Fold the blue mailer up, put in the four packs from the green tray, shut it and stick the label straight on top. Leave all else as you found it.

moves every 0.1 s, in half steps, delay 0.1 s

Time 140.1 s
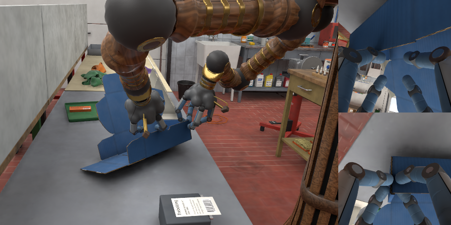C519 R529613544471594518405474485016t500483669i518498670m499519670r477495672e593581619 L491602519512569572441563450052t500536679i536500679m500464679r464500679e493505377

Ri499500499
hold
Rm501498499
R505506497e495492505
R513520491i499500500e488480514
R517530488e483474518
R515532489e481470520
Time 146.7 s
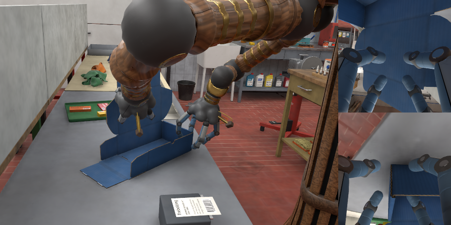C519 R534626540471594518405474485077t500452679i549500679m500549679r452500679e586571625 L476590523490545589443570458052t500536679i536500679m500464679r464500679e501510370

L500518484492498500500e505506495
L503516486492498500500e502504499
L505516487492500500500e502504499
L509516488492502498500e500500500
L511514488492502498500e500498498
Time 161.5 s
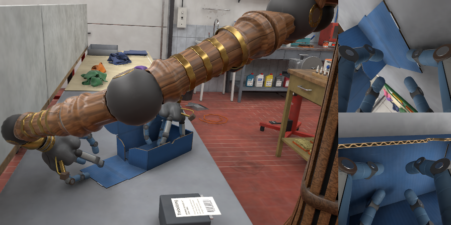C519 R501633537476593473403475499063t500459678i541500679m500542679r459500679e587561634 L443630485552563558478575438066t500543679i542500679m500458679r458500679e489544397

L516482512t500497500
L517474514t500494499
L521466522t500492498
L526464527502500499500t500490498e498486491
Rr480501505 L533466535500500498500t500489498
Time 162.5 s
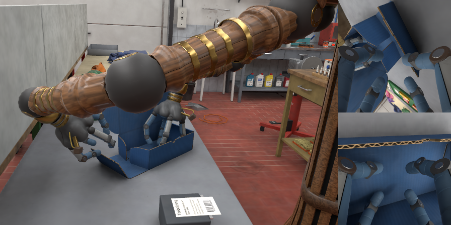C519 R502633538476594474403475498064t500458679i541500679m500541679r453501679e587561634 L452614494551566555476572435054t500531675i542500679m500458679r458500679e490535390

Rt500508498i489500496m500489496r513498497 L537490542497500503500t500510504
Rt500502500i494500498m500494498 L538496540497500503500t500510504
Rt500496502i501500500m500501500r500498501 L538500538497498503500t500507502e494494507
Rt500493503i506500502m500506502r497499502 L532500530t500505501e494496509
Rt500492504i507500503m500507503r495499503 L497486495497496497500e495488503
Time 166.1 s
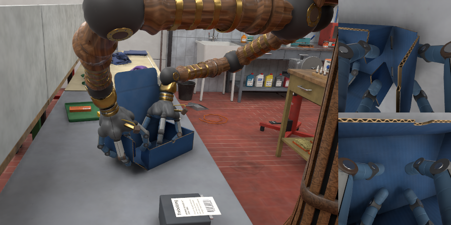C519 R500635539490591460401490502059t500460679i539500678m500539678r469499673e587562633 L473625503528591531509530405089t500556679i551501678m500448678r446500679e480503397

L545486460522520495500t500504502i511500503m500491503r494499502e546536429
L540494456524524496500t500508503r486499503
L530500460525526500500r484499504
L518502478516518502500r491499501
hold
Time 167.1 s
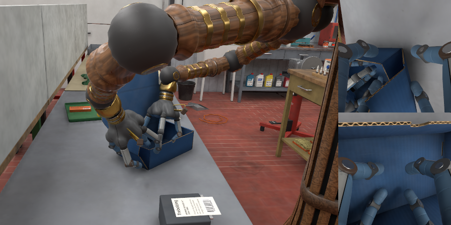C519 R499634539490592462401489502061t500460678i540500678m500540678r466499675e586561633 L485620493539581543491550414087t500554679i554500679m499447679r440501680e494514377

L504498501r506498499
Rt500499500i501500500m500501500r492501504 Lr506498499
Ri501500501m500501501r491501505 Lr506498499
Rr489501506 Lr506498499
R502510499496500499500r487501506 L505500495502504500500
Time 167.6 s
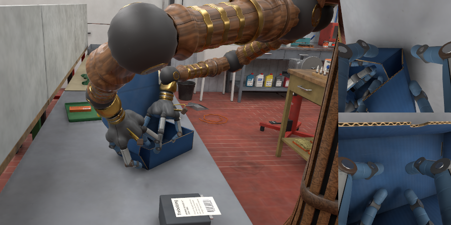C519 R500634539490592461401490502062t500459678i541500678m500541678r466499675e586561634 L485620493539581543491550414087t500554679i554500679m499447679r444500679e494514377

R504520499492498500500r485501506 L509502490508508502500t500499500i499500500r505499499
R505522497492498500500r483501507 L513504482514516503500r503500500
R503522495r480501508 L514504477519522505500
Rr477501509 L507506479526524504500r503500500
Rr475501509 L502508482528524503500r503499499
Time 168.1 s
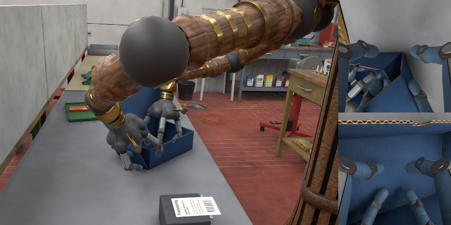C519 R500634539489591460401489502063t500459678i541500679m500542679r468500674e587562634 L487621490541579546482556419087t500553679i553500679m499447679r446500679e500520372

R506522493497500503500r473501510 L501508488529520501500e531558489
R508522492502498509500r471501510 L499506494530518497500r503498499
R511522488505498512500r468501510 L499504496531516493500
R511524488509498515500t500499501r467501510 L500506498533514492500
R509526490508500516500r465500510 L506502508529510491500r502496500
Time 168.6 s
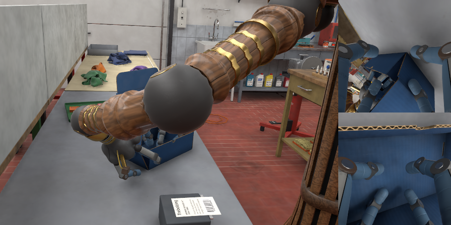C519 R500634539484592465401484501062t500460678i541500679m500541679r467501675e588562634 L488622486552563558468577445087t500553679i553500679m500447679r448502679e510538369

R506526491507500514500r464499509e511514497 L515496524521504491500m500501500r502496500e508544516
R503528495503500511500t500494503r464498508e507512496 L513490530510498486500e496522516
Rt500492504r463497508 L505488530497492481500t500499500i499500500
Rt500491504r463497507 L498488526487486478500r499498501
Rt500489505r462496507 L497488522482482479500r498499501
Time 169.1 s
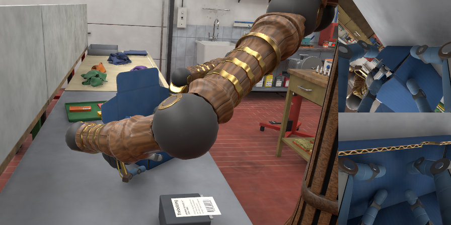C519 R502634537476593473403474498058t500464676i541500679m500541679r463502678e588561634 L490621490559547566476588459086t500553679i553500679m500447679r451500678e512548373

Rt500488505r462496507 L497488520483480486500r497500501
R502530499t500487505r461496507 L498490518485478494500m495498501e497472487
Rt500485505r461496506 L502496515486480507500m495498501r497500501
Rt500484505r460495506 L508502510485482521500t500501500i501500500m499499500r497500500
Rt500483506 L511506507491484529500m499499500r497500500
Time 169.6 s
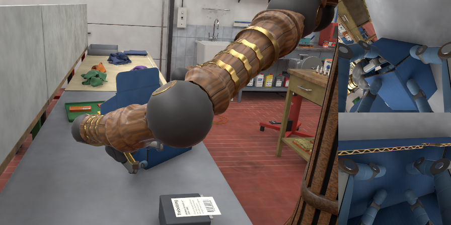C519 R501634537475593473404474498058t500464677i541500679m500541679r462502678e588561634 L489619496551552569494582443084t500552679i552500679m500449679r449500679e510542371

Rt500482506r459495506 L509508506499486529500m500498500
Rt500481506r459495506 L505512505509492529500t500502500i502500500m500497500e540508473
Rt500480506r459494506 L501514506518498529500t500501500i501500500r501500500e550536479
Rt500480506r458494506 L499514506518502521500e544546490
Rt500479506 L496510507511502513500t500499500i499500500m501499500
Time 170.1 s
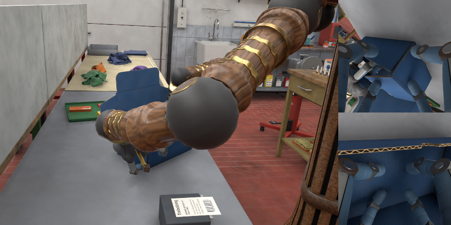C519 R501634537475593472404474498059t500463677i541500679m500541679r461501678e588561634 L489622498529560575478580444089t500554679i554500679m499446679r446500679e519541363

Rt500478506r458494505 L496506509505500505500t500498499i497500499m501503499r503500499
Rt500478506r458494505 L498502510500500498500t500494499i492500498m500509498r508500498
Rt500477506r458494505 L498498508499500496500t500495499
L498498508499498496500r506500499
L496498507497498495500
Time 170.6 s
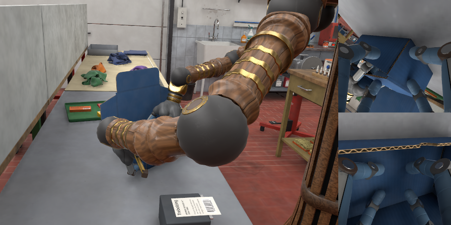C519 R501634537475593472404474498061t500461678i541500679m500541679r459500678e587561634 L488623500527557578475582449080t500549678i548500677m500449678r450500678e522546364

L496498507497498497500
L496498507497496497500
L498498508497494497500
L499498506497496497500
hold
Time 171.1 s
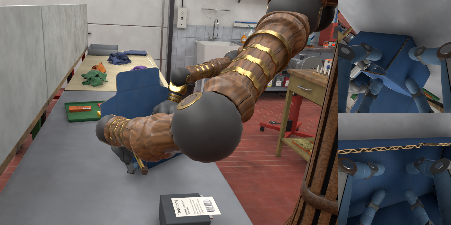C519 R501634537475593472404473498061t500461678i541500679m500541679r459500678e587561634 L487623501526558578480582446076t500548678i546500677m500452677r455500677e520544365

hold
hold
Rt500478505
hold
hold
hold
hold
hold
hold
hold
hold
Rr460496506
Rr460496506
Rr460496506
Rr460496505
hold
hold
hold
Rt500479506
hold
hold
hold
hold
hold
Rr461496506
hold
hold
hold
hold
hold
Rr461497506
hold
hold
hold
hold
hold
hold
Rt500479506
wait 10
Rr462497506
hold
hold
hold
Rt500479506
Rt500479505
hold
hold
hold
L505500505493488502500
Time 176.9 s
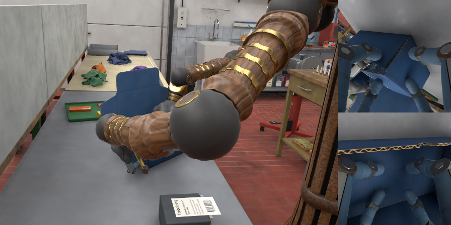C519 R501634537475593472404473499061t500460678i541500679m500541679r459500678e587561634 L486623501526558577481582446076t500548678i546500677m500452677r455500677e519544365

L508500508485476502500e476438490
L509500506482474506500e453410499
L507502504482478508500e430388516
L507500504484484508500e429396528
L508498502484488508500e450428527
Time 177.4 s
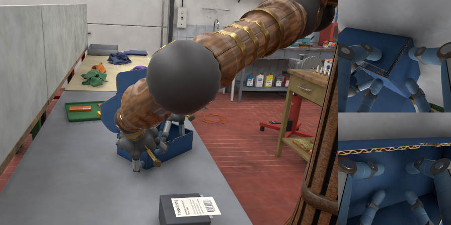C519 R501634537475593472404473499061t500460678i541500679m500541679r459500678e588561634 L487624502510568573488574433076t500548678i546500677m500453677r455500677e510526365

L512498501486490507500e483476510
Rr462496506 L510498500486490505500e512522495
L508502500480488505500e530560487
L508504500475482508500e535580492
L508506500473480510500
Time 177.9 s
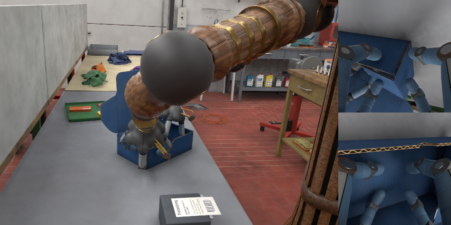C519 R501634537475593472404473499062t500460678i541500679m500541679r459500678e587561634 L489624502497579561493561421077t500548678i546500677m499452677r455500677e507523366

L506510501471482509500
L504514501473486508500
Rr463496506 L504514499478490507500
L505516497480492507500
L504516499482494506500
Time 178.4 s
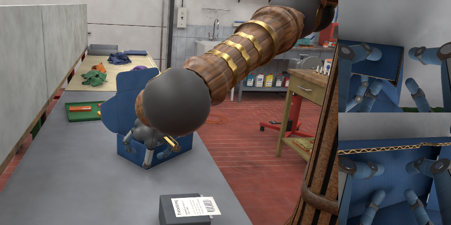C519 R501634537475593472404473499062t500460678i541500679m500541679r459500678e587561634 L490627500484590541500542409077t500548678i546500677m500452677r455500677e508537370

L502516499484496504500
L502514499484498504500
L503512497484498504500
Rt500480506 L502510499486498505500
L500506498491500504500
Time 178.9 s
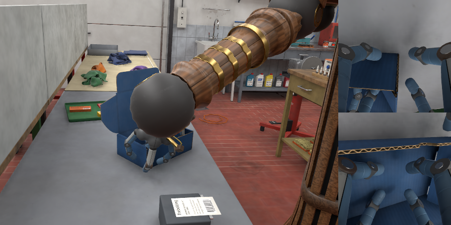C519 R501634537475593472404473499062t500460678i541500679m500541679r459500678e587561634 L490630499479593529501530405078t500548678i546500677m500451677r455500677e503541378

hold
hold
hold
L501502502
hold
L502502500
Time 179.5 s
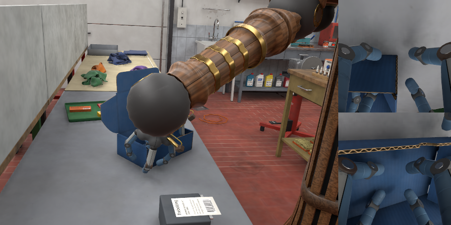C519 R501634537475593472404474499061t500460678i541500679m500541679r459500678e587561634 L490631499477594526501527404078t500548678i546500677m500451677r455500677e501542380

hold
hold
hold
Rt500480505
hold
Rr464495506
hold
hold
hold
hold
hold
hold
hold
hold
hold
hold
hold
hold
hold
hold
hold
hold
Rt500481506
hold
Rt500481505
hold
hold
Rr465494506
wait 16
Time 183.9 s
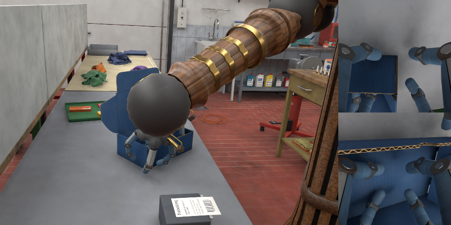C519 R501634537475593472404473499062t500460678i541500679m500541679r459500678e587561634 L490631499477594526501527404078t500548678i546500677m500451677r455500677e501542380

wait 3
L500502502
Rt500486505i498500500m500498500r474495506 L500504502
R508518502t500497502i496500499m500496499r495498502 L502506500
R506498501t500507498i485500494m500485494r512499496 L502508500
R499486496501490502500t500518493i472500487m500472487r528499488 L502508500
R489480485507474506500t500528485i462500478m500462478r541500477 L502508500
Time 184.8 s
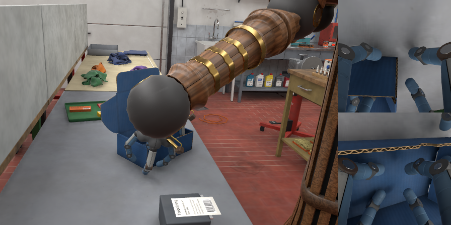C519 R501633537475593472403474499056t500461678i536500678m500536678r459500678e588562634 L490633499477594526501527404077t500548678i546500677m500452677r455500677e501543380

R482478479509466506500t500523488i471500483m500471483r532500482 L502506499
R481480479511466505500t500487508i518500512m500518512r482500511e445456489 L502506499
R481482479511464505500t500484512i522502515m499521515r480501515e444456484
R481482479511464505500t500488508i514502510m500513510r487501510e447458483
R481480479511466505500t500495503i507501504m500507504r493501504
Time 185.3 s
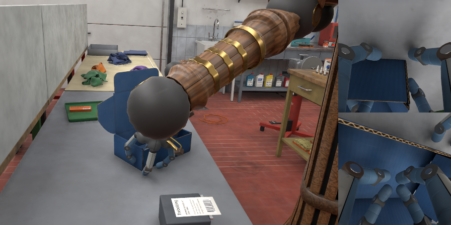C519 R496628532479594474410471468032t500472676i523499675m500523675r476499675e575551632 L490634499477594526501526404075t500547677i546500677m500452677r455500677e501543380

R481480479511466505500t500503501i500500502m500500501r501501501
R482482479511464505500i498500502m500498501r502500501
R482482479511464505500t500505500i496500500m500496500r504500500
R480480481511464507500t500505500i495500500m500495500r505500500
R480480481511466507500t500502499i497500499m500498499r502500499e459462473
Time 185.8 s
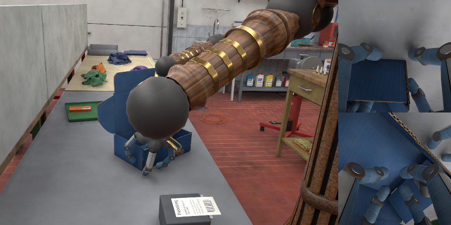C519 R490623526484596478428473437034t500472679i526500679m500526679r473500679e562541626 L490634499477594525501526403075t500546677i546500677m500452677r455500677e501543380

R482482481511466505500t500510495i485500493m500486493r513500493e460462472
R482482479511464505500t500503500i497501500m500497500r503500500e463468468
R481480479511466505500i497503501m500499502r501500502e466472469 Li499500500
R478480480511466507500t500500503i498505502m500502504r498500504e465468467 Lt500501500m502502500r501500500
R479480478509466506500t500503501i493507499m500497501r502500501 Lt500500499i498500499m502503499r502500499
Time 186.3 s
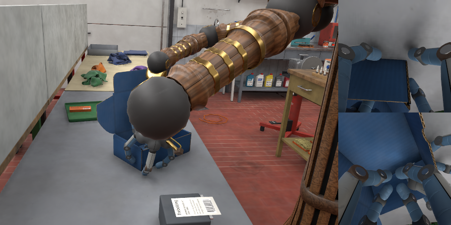C519 R485619521485598484455479413021t500479678i523493679m500519678r480500678e552532618 L490634499478594526502527404075t500547677i546500677m498453677r454500677e502543379

R479478476509466504500t500505500i490508498m500495500r505500500 Lt500499500i497500499m503504499r504500499
R477478478511466505500t500506500i487510497m500494500r505500500 Lt500498500i496500499m504504499r505500498
R475476477511468505500t500505500i485512496m500495500r505500500 Lt500497500i496500499m505505499r506499498
R475476477509468504500t500505500i481512495m500494500r505500500 L511506505493504504500i496500499m507505499r506499498
R473476477509468504500t500506500i478513495m500494500r506500500e472470462 L513508505t500497499i496500499m508506499r506499498
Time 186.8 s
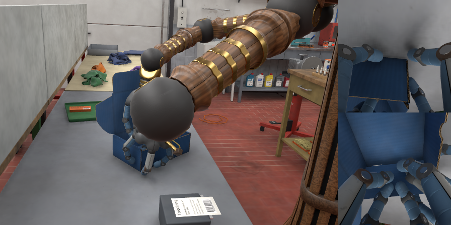C519 R480616516485598489486487402011t500484679i532487684m500515679r483500679e544525610 L489633498478594528504529405070t500545677i542500676m493456676r456501677e504543378

R478478482505480503500t500505500i476513494m500494500r506500500 Lt500492498i491500498m509510498r511499497
R492490490502494500500t500506499i482510495m500494499r506500499 Lt500491498i490500497m505509497r512499497
Rt500503498i492502496m499495497r505500497 Lt500492499i490500498m500510497r511499498
Rt500506497i490501495m499491495r508500495 Lt500493499i491500498m499511497r511498498
Lt500494498i490499497m499512496r512498496
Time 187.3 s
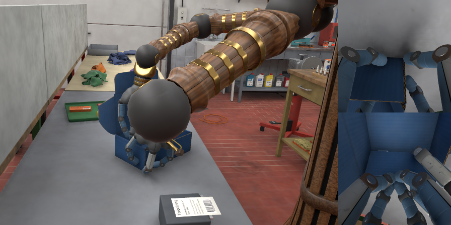C519 R475613513484598492506492400000t500490680i514499681m501510681r488500681e541520605 L490634499477594526502527404051t500535675i533501674m501464675r465502674e502544380

Rr508500496 Lt500495498i490499496m499512496r513497495
Li489499496m499512496r514497495
Rm500492496 Lt500497499i489498495m499511495r515497494
Lt500497499i488498495m498511495r516497493
Rt500504497 Li488497494m498512494r517497492
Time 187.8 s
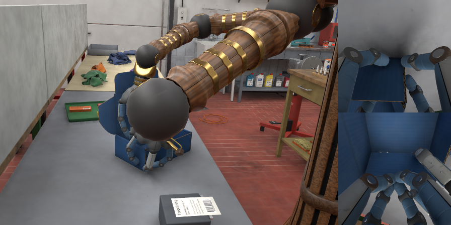C519 R475613513484598492505492400000t500491679i513499681m501510680r488501680e541520605 L490634499477594525501526404041t500529673i530502674m501469674r466503675e501544380

Ri492501496 Lt500497498i488498494m498513494r517497492
R502500499 Lt500496498i487498494m498513493r518497492
R502504490502498500500t500504498m500493496r507500497 Lt500496498i487498493m498513493r519497491
R503510486501496502500 Lt500496498i487497493m498514492
R504516493 Lt500496498i488497494m497514493r518497491
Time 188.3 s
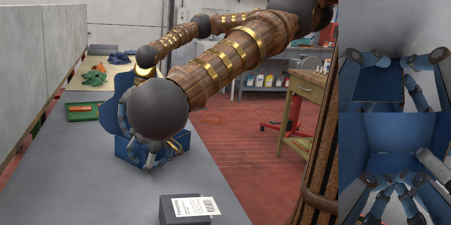C519 R475613512484598492506493400000t500490679i513499681m501510680r488500680e540521604 L490634499477594525501526404034t500526672i525503672m503472673r470503674e501544380

R504520501i492502496r507501496 Li487497493m497515492r519497490
R505528505m500494497 Lt500496498i487497493m497515492r519497490
R505536505r506501496 Lt500496498i486497492
R505546505i492502496r506502497 Lt500496498i486497492m498512493r520496489
R504552507m500496498 Lt500496498i486497492m498508496
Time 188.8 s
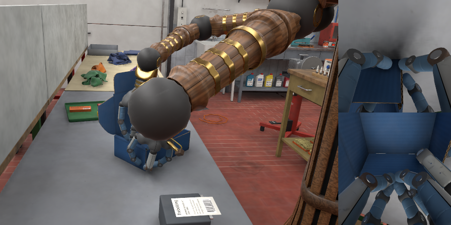C519 R476615511482598491507492401000t500490679i513499681m501508679r488499680e540522604 L490635499477594525501526403025t500523671i523503671m502479670r473504673e501544380

R504550507t500504497i492502495m499497498 Lt500490497i480498490m500507499r526496486
Ri492502495r505503498 Li480498490m500508498r526497486
Rr504503498 Lt500491497i480497490m500510495r525496486
Rt500504498i493501496 Lt500492496i482495489m500512492r524494486
Rt500503498r504504499 Lt500492495i482495488m500513491r524493485
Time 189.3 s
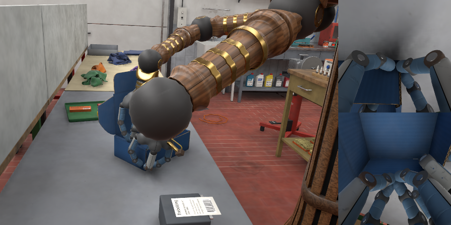C519 R476616511481598491507492401000t500490679i514498680m502506676r488499677e541523604 L490635498477594525502526403009t500517670i516505670m500489667r479506672e502544380

Rm498498500r504504499 Li482494488
R505538503 Lm500513490
R505528503r503504499
R503514503t500503498i494501496m498499500e496500491 Lm500514490r524492485
R503496503t500500499i496501498m499502501r500504501e494488492
R507478504t500494500i502501499m500509502r495504501 Lt500494496i484493490m500515488r521492486
R518462511t500492500i505501499m500511501r493503500 Lt500495498i485493491m501516488r520492488
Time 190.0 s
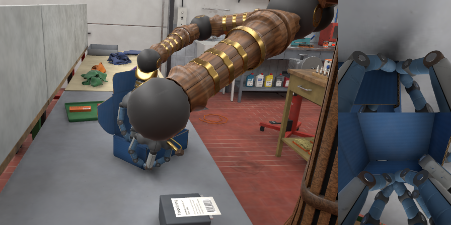C519 R475616512483598492507493400000t500489678i514498680m501508677r487500679e541522604 L490635499477594525502526403007t500515669i515504669m499488667r482505671e501544380

R530460528t500492500i506500499m500510500r493501500 Lt500496498m501517487
R542470545t500495500i505500500 Li485493490m501518486r519492487
R552480558t500495501i505500501m500507501r495499501e535486560 Lr519492487
R557488568t500497501i503501500m499504501r497499500e541484566 Li485492489
R549492559i502501500r499499500 Lm500519485
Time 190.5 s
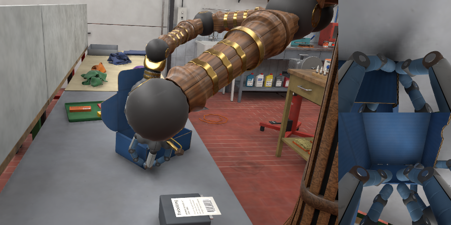C519 R484608521483598492507493400021t500479678i520499679m501520678r479503679e546517616 L490634499477594525501526403007t500514669i515504670m501488667r482504672e501544380

R527496531r500499500 Lr518492488
Rt500501500m500499500r501499500 Lt500497498i485491490m500519484
R502500499i499500500r501499500 Lm500520483
hold
Lm499521482
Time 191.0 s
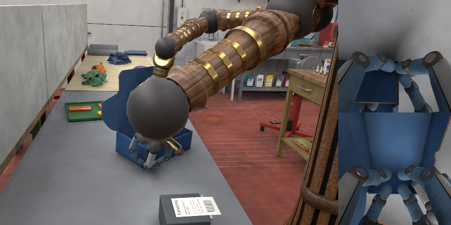C519 R490607528483598492507493401024t500478679i522499679m500522679r478501679e552516623 L490635499477594525501526403007t500514669i515504670m501488667r482504672e501544380

Lt500498498i485490490
R503500503t500501500r501499500 L506498501t500498499
R503500503 Lm499522481
Lr517492489
Lt500498499m499523480
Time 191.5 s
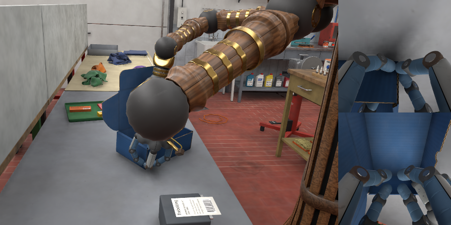C519 R490607529483598492507493400022t500479679i521499679m500521679r479500679e552516624 L490635499477594525501526403007t500515669i515504670m501488667r482504672e501544380

Li485489490
Lm499523479
Lt500499499m499524478 B501497503
B502492512
Lt500494496i483496488m499512493r521496486 B503485522
Lt500494496 B505477531
Lm499512492r521496485 B507471540
